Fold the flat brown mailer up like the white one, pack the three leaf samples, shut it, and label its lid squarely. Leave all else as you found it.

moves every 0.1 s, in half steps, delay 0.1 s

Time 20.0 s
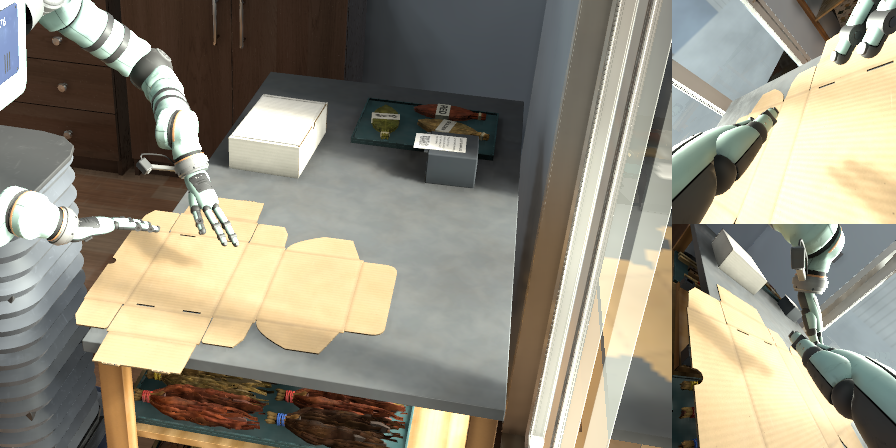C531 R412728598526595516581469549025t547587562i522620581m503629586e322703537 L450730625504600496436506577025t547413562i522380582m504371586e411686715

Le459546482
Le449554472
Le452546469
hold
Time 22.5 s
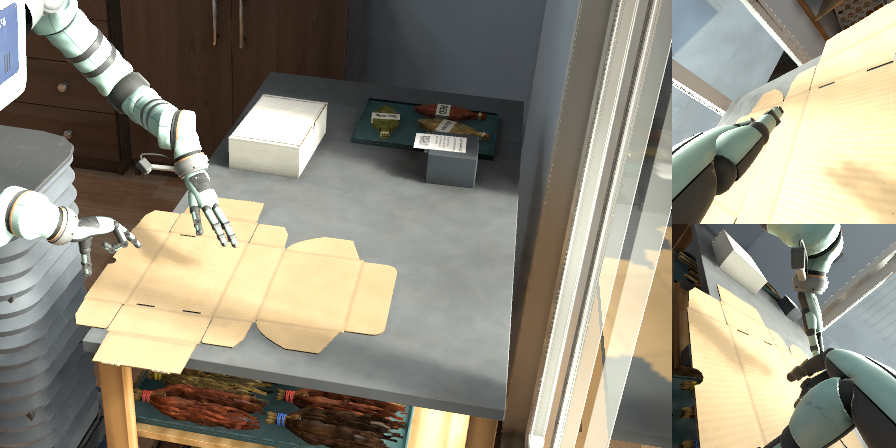C531 R412728598526595516581469549061t513489603i513589604m505537562e323703537 L450730625504600496436506577024t555419567i520384586m504380594e399697709

Lt452576527i495517510m502556458
Lt456549513i498511505
Lt469527500
Lt488513497
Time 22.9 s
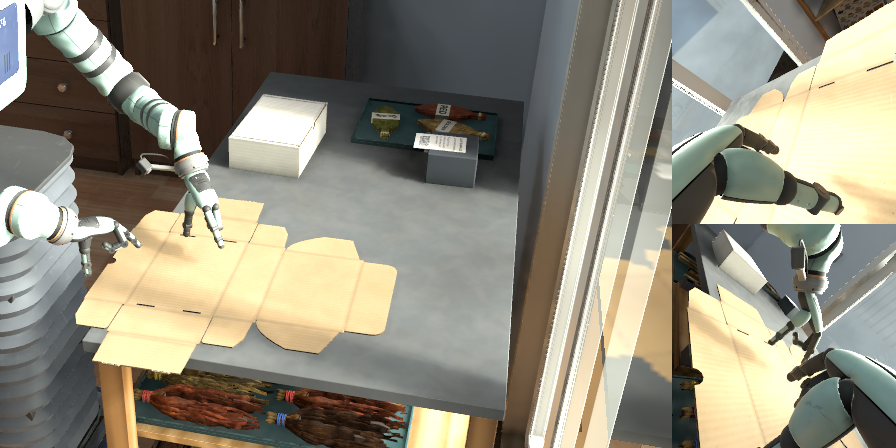C531 R412728598526595516581469549061t513489603i513589604m505537562e323703537 L450730625504600496436506577051t527498606i513408602m505463567e399697709

Lt493507498
hold
hold
hold
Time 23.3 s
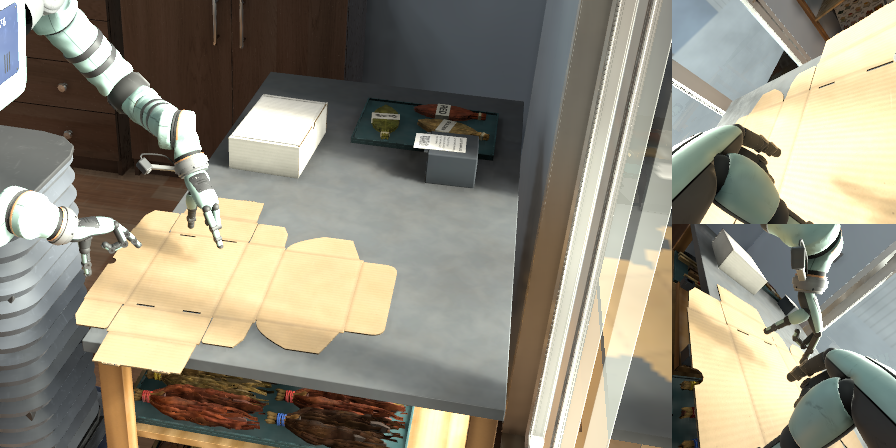C531 R412728598526595516581469549061t513489603i513589604m505537562e323703537 L450730625504600496436506577061t513511603i513410604m505464563e399697709

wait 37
R495504515501498497500t500506501i500495501 L516516479503510503500
R489512528503496497500t500510500i500488497 L532534460507518506500
R487514533503496497500t500513495i500483490 L528536466507514506500
R487512533503496497500t500514488i500486487 L514532480503508503500
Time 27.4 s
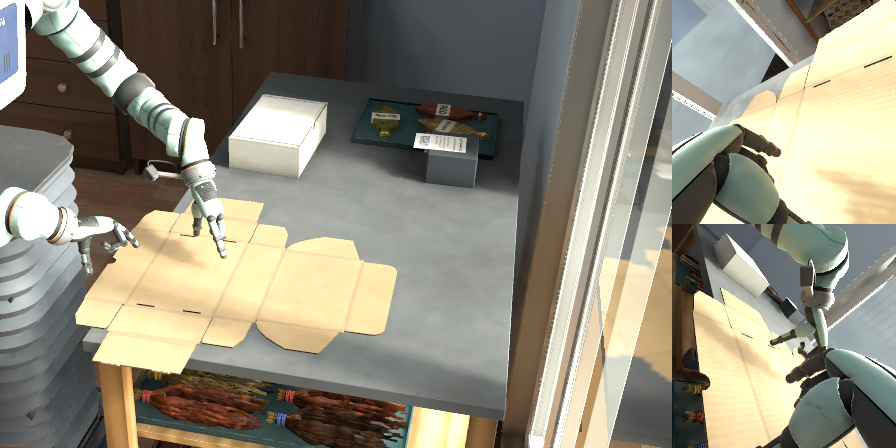C531 R411730602527595517580468550053t513494604i513583604m505537562e322704539 L453734621501600498442502581061t513510603i513410604m505464563e404695705

R487512533500496496500t500511488i500491490 L503528492
R487512533500496496500t500507491i500497495 L498524501500502500500
R488514530503498497500i500498499 L499514503
R492516524503498497500t500501500i501498499
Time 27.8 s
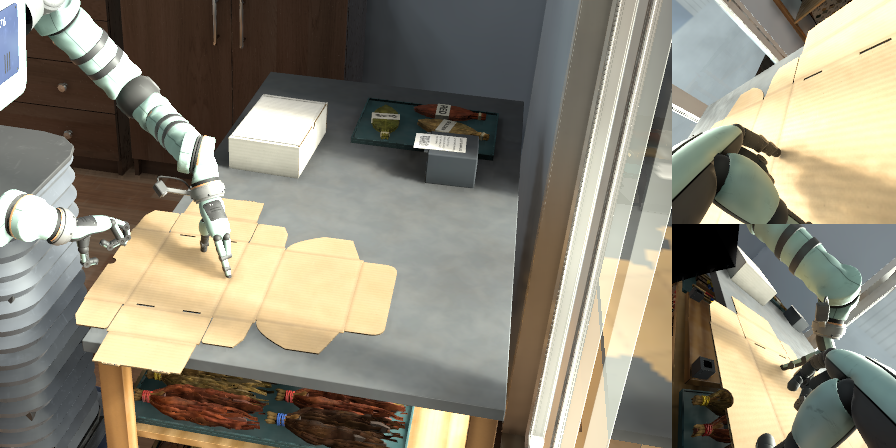C531 R408733609529594519578465552030t513509592i513568592m505537562e320705544 L455740618500600500445500583062t512511603i513410603m505464563e406695701

R494516519t500505500i501492498m500500498 L499510503i501502501
R496514517502498499500t500502499i500499500m501500500
R495514515t500501499i500502501
R495516510m500500501 Lt501498501
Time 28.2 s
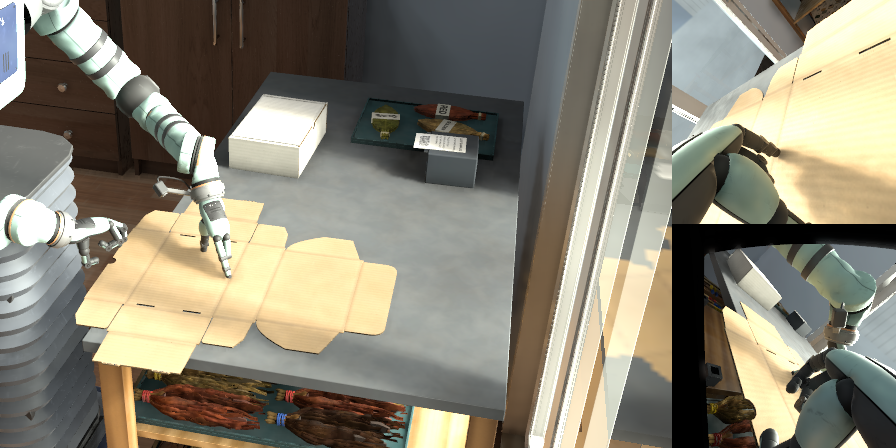C531 R407737613531593521577463552024t513513591i514563590m505537561e318706547 L455740618500600500445500584062t512512603i512410603m505464563e406695701

R498516505500498500500i500502500 Li501502501
R501516502
R500516500
R502516499
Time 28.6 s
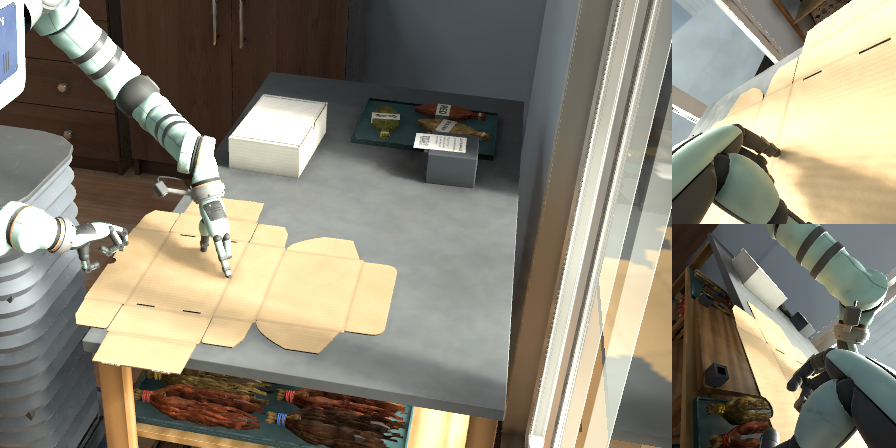C531 R406741615531593522576463553027t513512591i513567591m505537562e318706547 L455740618500600500445500584062t512511603i513410604m505464563e406695701

R506514500 Lt501497501i501502501
R515512499
R528506496
R536498493 Li501503501
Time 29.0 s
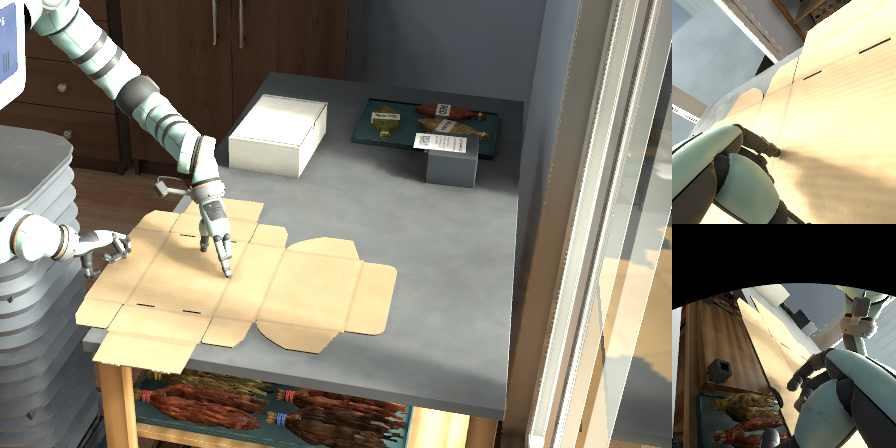C531 R408745615531593522576463553027t513512591i513567591m505537562e320707547 L455740618500600500445500584062t513511603i513410604m505464563e406695701

R524484495 Lt501497501
R508470499
R506458504499496498500
R509454507499488498500t498501499 Lt501496501
